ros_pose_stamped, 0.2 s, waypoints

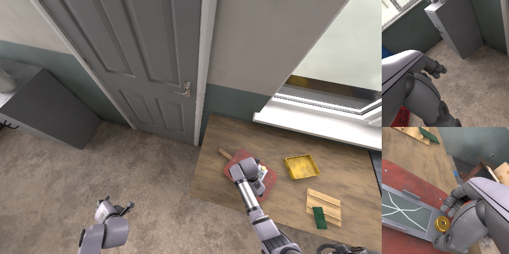R 201 -375 59, 0 0 -100, -91 -40 0, 41, tips 15 19 124, 23 75 126, 5 75 125, -11 40 66, -27 37 59. L 293 325 179, 13 2 -99, -61 -79 -9, 96, tips 15 12 123, 26 -105 124, 5 -106 125, -16 -106 122, -40 -102 103. Base. Head -15 63. Camera 221 -16 952, 44 -12 -89, -26 -97 0
right_pose: {position: {x: 0.2014, y: -0.3751, z: 0.0587}, orientation: {x: -0.838, y: 0.546, z: 0.000, w: 0.001}}
right_gripper: {position: 0.0411}
right_thumb: {thumb_x: 0.0149, thumb_y: 0.0185, thumb_z: 0.1241}
right_index: {index_x: 0.0230, index_y: 0.0746, index_z: 0.1256}
right_middle: {middle_x: 0.0050, middle_y: 0.0746, middle_z: 0.1251}
right_ring: {ring_x: -0.0113, ring_y: 0.0399, ring_z: 0.0657}
right_little: {little_x: -0.0270, little_y: 0.0374, little_z: 0.0592}
left_pose: {position: {x: 0.2934, y: 0.3250, z: 0.1789}, orientation: {x: -0.943, y: 0.327, z: -0.057, w: 0.028}}
left_gripper: {position: 0.0960}
left_thumb: {thumb_x: 0.0150, thumb_y: 0.0120, thumb_z: 0.1231}
left_index: {index_x: 0.0259, index_y: -0.1054, index_z: 0.1244}
left_middle: {middle_x: 0.0050, middle_y: -0.1062, middle_z: 0.1253}
left_ring: {ring_x: -0.0161, ring_y: -0.1064, ring_z: 0.1217}
left_little: {little_x: -0.0397, little_y: -0.1020, little_z: 0.1032}
base: {forward: 0.0000, left: 0.0000, turn_left: 0.000}
head: {pan: -0.261, tilt: 1.099}

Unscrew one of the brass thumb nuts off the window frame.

right_pose: {position: {x: 0.2014, y: -0.3751, z: 0.0587}, orientation: {x: -0.835, y: 0.550, z: 0.000, w: 0.001}}
right_gripper: {position: 0.0288}
right_thumb: {thumb_x: 0.0149, thumb_y: 0.0265, thumb_z: 0.1241}
right_index: {index_x: 0.0220, index_y: 0.0667, index_z: 0.1256}
right_middle: {middle_x: 0.0050, middle_y: 0.0666, middle_z: 0.1251}
right_ring: {ring_x: -0.0115, ring_y: 0.0398, ring_z: 0.0650}
right_little: {little_x: -0.0273, little_y: 0.0374, little_z: 0.0593}
left_pose: {position: {x: 0.2937, y: 0.3250, z: 0.1790}, orientation: {x: -0.943, y: 0.327, z: -0.057, w: 0.028}}
base: {forward: -0.0001, left: -0.0001, turn_left: 0.000}
